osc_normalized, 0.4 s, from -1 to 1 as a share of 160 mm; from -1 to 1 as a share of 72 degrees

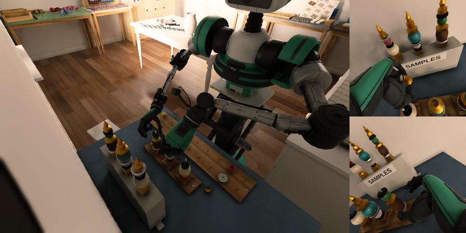R 479 -132 82, 32 88 -34, 94 -35 -1, 57, tips 15 11 125, 24 83 125, 6 82 125, -10 40 66, -21 39 60. L 543 64 193, 8 -26 -96, -98 -20 -3, 10, tips 17 -30 106, 18 -64 107, 6 -45 63, -10 -43 56, -22 -42 51. Base. Camera 797 381 702, -50 -56 -66, -75 66 1

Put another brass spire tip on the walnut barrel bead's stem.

[0.000, 0.000, 0.000, 0.000, 0.000, 0.000, -0.19, 0.000, 0.000, 0.000, 0.000, 0.000, 0.000, 0.000, 0.000, 0.000, 0.000, 0.000, 0.000, 0.000, 0.000, 0.000, -0.246, -0.510, -0.071, 0.002, 0.000, 0.026, 1.00, 0.000, 0.000, 0.000, 0.000, 0.000, 0.000, 0.000, 0.000, 0.000, 0.000, 0.000, 0.000, 0.000, 0.000, 0.000, 0.000, 0.000, 0.000]
